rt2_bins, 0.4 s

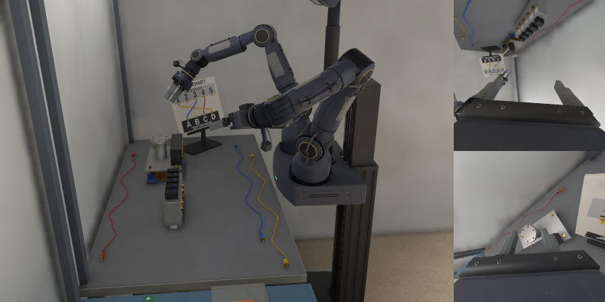R 618 -302 1165, 62 27 -73, -29 -79 -54, 50. L 365 386 1262, 59 -69 -41, 80 58 17, 110. Base. Camera 382 1705 1715, -1 -93 -38, -100 2 -3

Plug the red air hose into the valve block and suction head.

0 128 128 128 128 128 128 140 128 128 128 128 128 128 0 210 135 135
